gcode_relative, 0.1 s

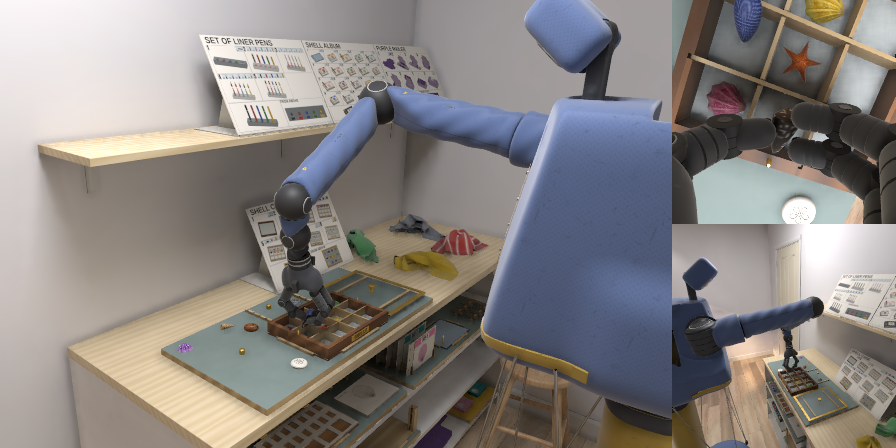R 664 16 82, 0 -23 -97, -98 -19 5, 10, tips 0 -18 159, 15 14 160, -15 14 160. Base. Camera -80 1105 772, 50 -81 -30, -85 -53 3

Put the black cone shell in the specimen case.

G91 G1 X0.0 Y0.2 Z-1.8 A0.0 B-0.1 C-0.3 S0.0
